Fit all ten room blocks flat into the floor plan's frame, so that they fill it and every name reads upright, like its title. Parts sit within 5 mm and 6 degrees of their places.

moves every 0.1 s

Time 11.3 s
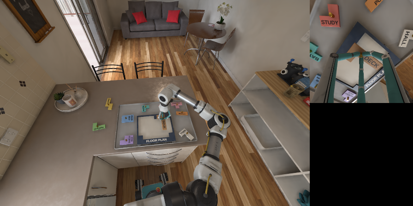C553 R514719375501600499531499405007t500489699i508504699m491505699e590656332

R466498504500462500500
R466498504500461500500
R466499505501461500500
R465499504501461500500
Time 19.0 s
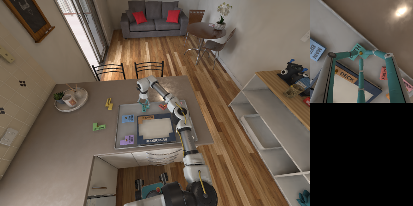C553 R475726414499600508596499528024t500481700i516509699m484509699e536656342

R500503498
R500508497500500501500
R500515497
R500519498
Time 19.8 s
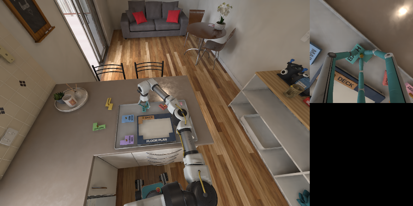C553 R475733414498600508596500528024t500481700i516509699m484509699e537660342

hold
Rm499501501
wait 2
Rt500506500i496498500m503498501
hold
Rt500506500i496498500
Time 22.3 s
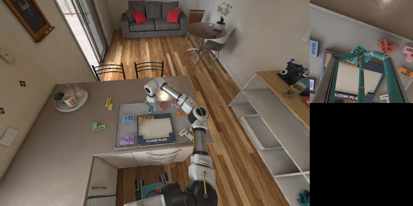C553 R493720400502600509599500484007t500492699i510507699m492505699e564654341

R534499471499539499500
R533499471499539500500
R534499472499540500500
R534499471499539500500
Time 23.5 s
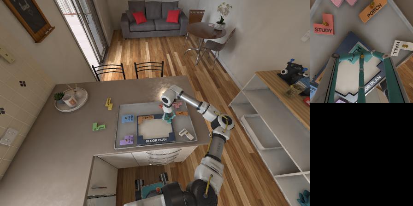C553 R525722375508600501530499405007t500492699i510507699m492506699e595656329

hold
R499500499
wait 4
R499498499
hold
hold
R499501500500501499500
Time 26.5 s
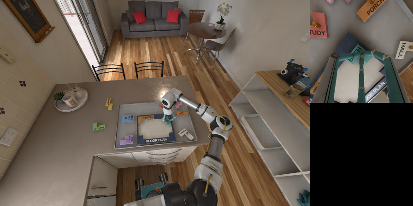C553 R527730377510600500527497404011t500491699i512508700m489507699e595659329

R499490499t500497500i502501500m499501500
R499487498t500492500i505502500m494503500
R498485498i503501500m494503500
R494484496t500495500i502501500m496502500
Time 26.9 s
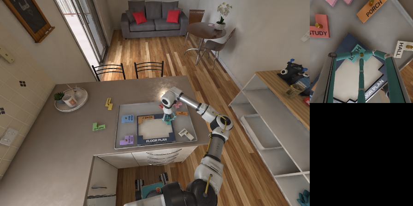C553 R527727377510600500527497404023t500483699i516509700m484510699e595658329

R488485493m500500501
R473489486500501500500
R457494478m501499500
R444497471500501501500
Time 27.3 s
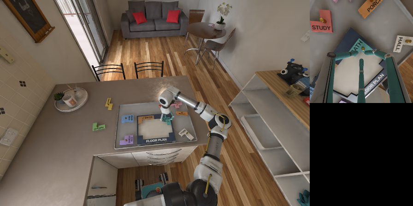C553 R520723373510600500526498404024t500481699i516510700m484510700e591657331

R438499468500500502500
R436499467e464501516
R436499466500500503500e460500516
R436499467
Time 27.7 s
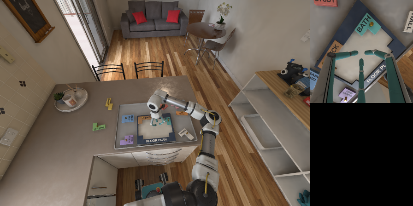C553 R500723363508600500526498404024t500481699i516510700m484509699e579657337

R436499466500501503500
R436499466500501503500
R436499466
R436500466500500503500
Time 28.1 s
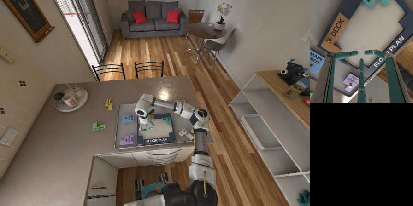C553 R479723352505600500525499403024t500481699i516510700m484509699e563658341

R436500467500500503500
R436499467
R436499467500501503500
R438499468
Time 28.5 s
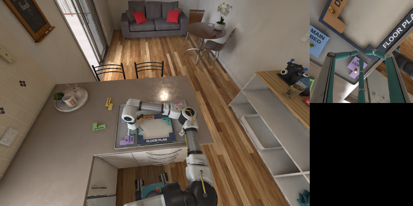C553 R459723341503600500525499403024t500481699i516510700m484509699e545658343

R443500470
R455502476500500502500
R468505482
R483507490
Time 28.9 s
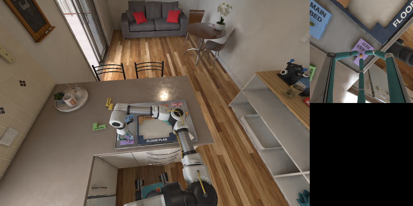C553 R444724333501600500525500403024t500481699i516510700m484509699e531659342

R492507495
hold
hold
hold
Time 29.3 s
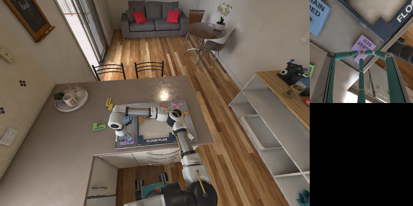C553 R442726332500600500525500403024t500481699i516510700m484509699e530660341

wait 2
R500503498
R500507497
R499513497
R499516498
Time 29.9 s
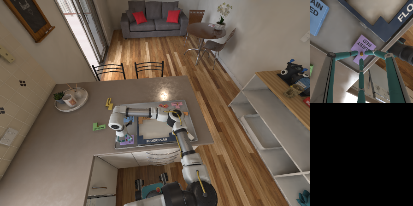C553 R442728332500600500525500403024t500481699i516510700m484509699e530661341

R499514498
R499510499
R499505499
hold
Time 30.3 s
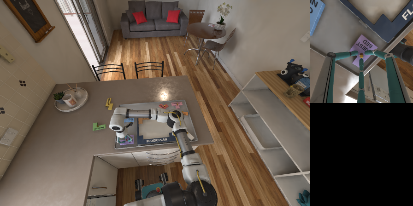C553 R442732332500600500525500403024t500481699i516510700m484509699e530663341

hold
hold
Rt500502500i497498500m502499500
Rt500504500i496497500m504497500
Ri495497500
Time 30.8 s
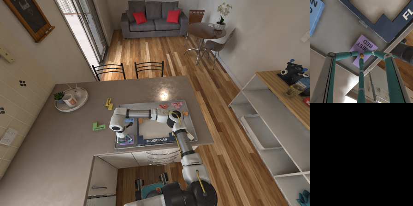C553 R441733332500600500525500403019t500484699i514508700m486508699e530663341

Rt500504500i495497500m504498500
Rt500504500i495497500m504498500
Rt500504501i495497500m504498500
Rt500504501i500500499m501500500
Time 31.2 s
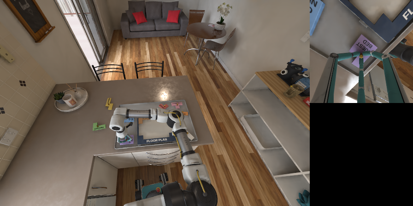C553 R441733332500600500525500403010t500488700i509505700m489506700e530663341

Rt500502499i495498498m504498498
Rt500507496i488493495m512493495
Rt500512495i480489492m519489492
Rt500514494i480489491m520489491
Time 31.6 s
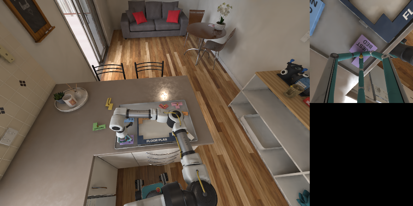C553 R441733332500600500525500403008t500490699i508504699m490505699e530663341

R500496498
R500490499t500513495
R504477500
R510466503501501500500
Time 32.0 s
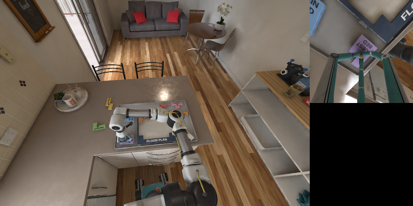C553 R442730332500600500525500403007t500490698i508504699m490506699e530662341

R526464508501507500500
R543471514500514500500
R557482520500523500500
R563490522499529500500
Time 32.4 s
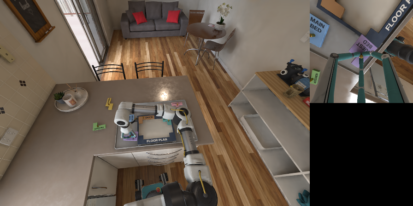C553 R453720336500600501513501401007t500490698i508504699m490506699e542657343

R563496522499534499500
R561498521499536499500
R558499520500537499500
R556499519500538499500
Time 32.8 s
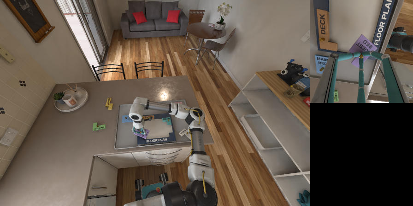C553 R473720344500600500474500404007t500490698i508504699m490506699e561658342

R555499518500538499500i480491491m520489491
R555499519499538500500
R556499519499537500500
R557498520499537500500e551499480
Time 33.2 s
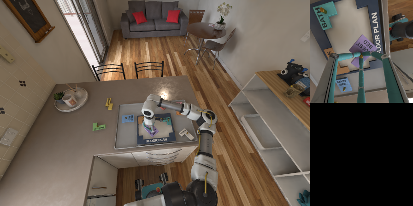C553 R491720350500600499436499423007t500490698i508504699m490505699e578659337

R559498520499537499500e552498477
R561498521500536499500
R560499521500533499500
R556499519500528499500
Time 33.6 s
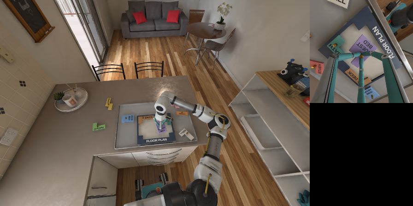C553 R511720358500600498410499455007t500490698i508504699m490505699e594658330

R543503514500521500500
R529506509500514500500
R515508505
R506506502500504499500
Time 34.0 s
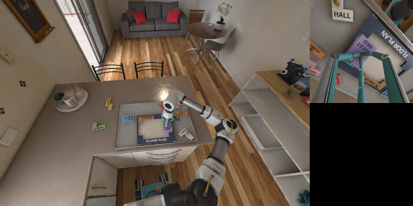C553 R522722362499600498403499474007t500490698i508504699m490505699e602659325

R501503500
hold
hold
hold
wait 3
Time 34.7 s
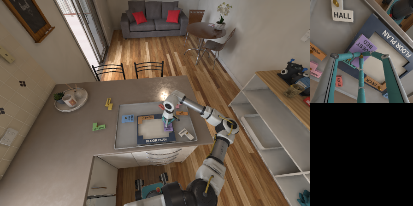C553 R523723362500600498403499475007t500490698i508504699m490505699e602660324

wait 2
R499500498500498502500
R499501497499496503500
R500504497499494504500
R500506497498494504500
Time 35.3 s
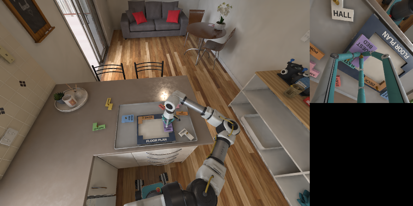C553 R523724362497600497404496471007t500490698i508504699m490505699e603660324

R499508498499496503500
R499509498
R499508498
R499507498t500512496m521490491
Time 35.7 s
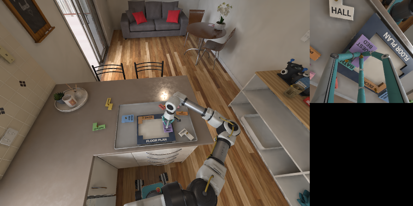C553 R522727362495600496405494469007t500490698i508504699m490505699e604662323

R499506499
R499505499
R499505499
R500504499
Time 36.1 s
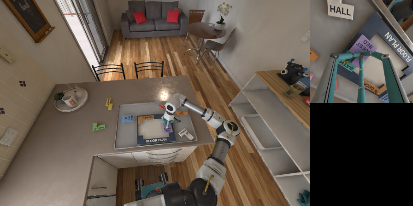C553 R522729362495600496405494469007t500490698i508504699m490506699e604663323

R501503500
R502501501
R502501501
R501501500
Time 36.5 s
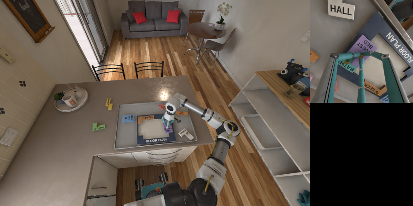C553 R523730362495600496405494469007t500490698i508505699m490506699e605663322

hold
R500500499
hold
hold
Rt500505498i490495496m511495496
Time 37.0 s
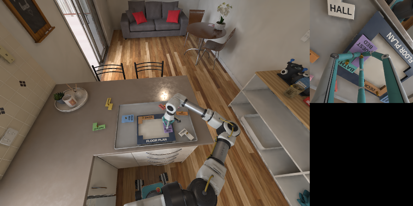C553 R523730362495600496405494469007t500491698i508505699m490506699e605664322

R500497499t500499500i500499500m500499500
R500496499i501500500m499500500
R499495499t500498500i501500500m499500500
R499493499t500498500i501501500m499501500
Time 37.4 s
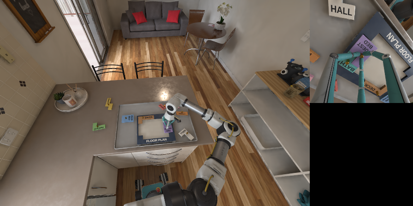C553 R523730362495600496405494469012t500489698i510506700m488507700e605663322

R499490499t500497500i501501499m498501499
R499487499t500495500i506504499m496502499
R499485499t500495501i506503500
R501485503500501500500t500496501
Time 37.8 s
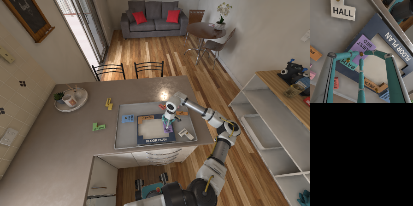C553 R523726363495600496405494469023t500483699i516509699m484509699e605662322

R505485511500503500500
R513489527500506499500
R521493543501510499500
R527497555501514498500e494494505
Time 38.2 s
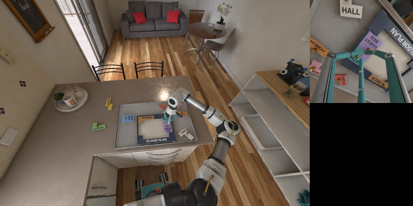C553 R528723372495600497403494476024t500482699i516509700m484509699e604661323

R530498562501517498500
R531498564502519498500
R531498564502520497500
R531499564502521497500
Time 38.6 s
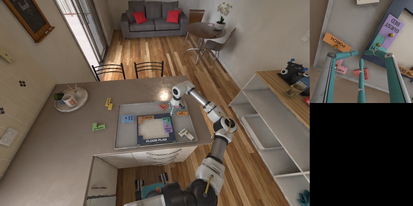C553 R538723393497600498400497497024t500482699i516509700m484509699e599659326

R531499564502520497500
R530498563502519498500
R528498559502516498500
R523501547501512498500
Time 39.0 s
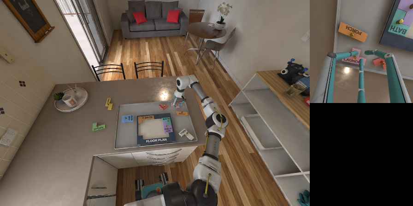C553 R548723414498600499402499518024t500482699i516509700m484509699e588657332

R516504533501508498500
R509506518
R504506508502503499500
hold
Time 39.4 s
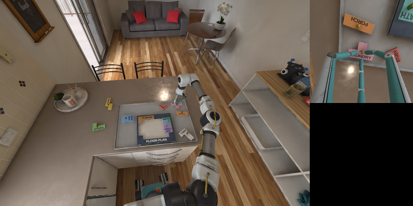C553 R551725421500600500403500523024t500482699i516509700m484509699e581657336

hold
hold
hold
R499502498
R499507498
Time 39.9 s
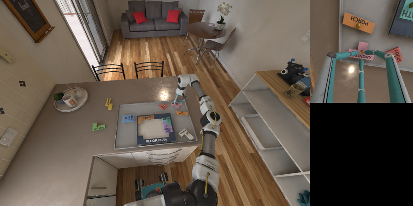C553 R551725421500600500403500524024t500482699i516509700m484509699e581657336

R499512498
R499515498
R499514498
R499511499
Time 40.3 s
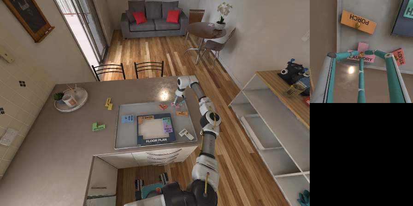C553 R551730421500600500403500524024t500482699i516509700m484509699e581659335

hold
hold
R499499498
hold
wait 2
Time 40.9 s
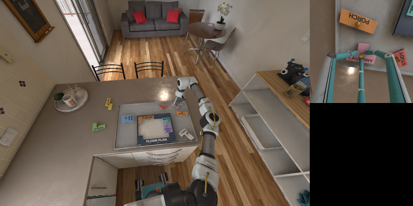C553 R551732421500600500403500524024t500482699i516509700m484509699e581660336

hold
hold
R499498498
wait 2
Rt500504501i495497500m503498501
hold
Rt500505500i495497500m504498500
Rt500506500i495497500m505497500
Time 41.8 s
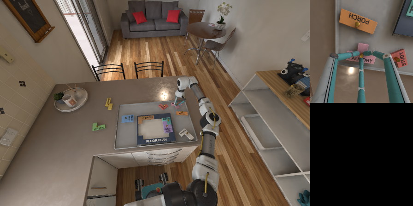C553 R551732421500600500403500524014t500487700i511506700m487507700e581660335

Rt500506500i495497500m505497500
Rt500506500i495497500m505497500
Rt500504498i495497498m505497498
Rt500510495i488492494m512493494
Rt500515493i481488490m519489491
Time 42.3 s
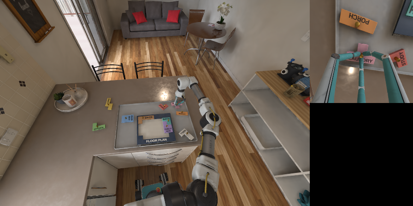C553 R551732421500600500403500524008t500490700i509505700m490506700e581660336

Rt500516494i480488490m520489491
R499496498
R499492498i481489491
R498482495
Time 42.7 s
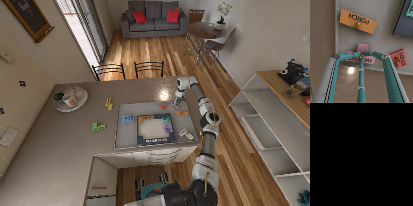C553 R551732421500600500403500524007t500491699i508505699m490506699e581660335

R496469491
R490463481500493500500
R484466469500482500500
R479477461499471500500
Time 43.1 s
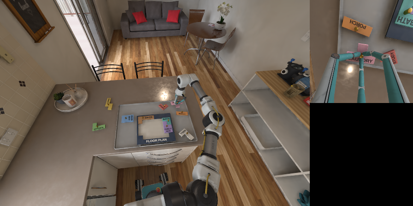C553 R549722417500600501402500517007t500491699i508505699m490506699e585656334

R478487459499464500500
R479494461499462500500
R481497464499462500500
R482499466499462500500
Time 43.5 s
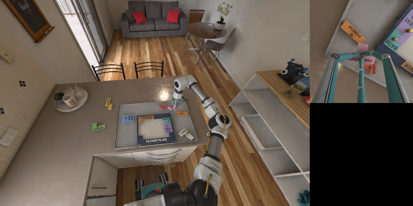C553 R542719404500600500403500476007t500491699i508505699m490506699e593656330

R484498468499462500500
R483499469499461500500
R484499471499461500500
R485499472500461501500
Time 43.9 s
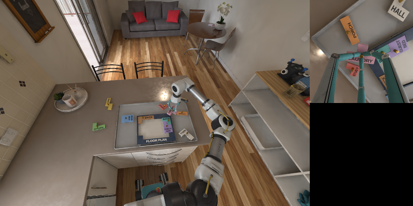C553 R537719394500600500422500437007t500491699i508505699m490506699e596657328

R485499473500462501500e509499494
R486498473499462500500
R486498473499462500500
R485498473499462500500
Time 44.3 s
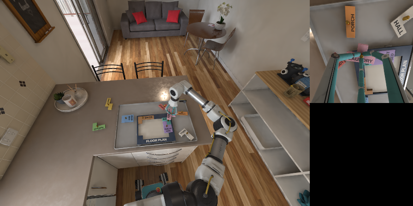C553 R533719386500600499456499410007t500491699i508505699m490506699e599656327

R485499473499462500500
R486499473500462500500
R486499473500462500500t500514495i480489491m520489491
R486498473500462500500
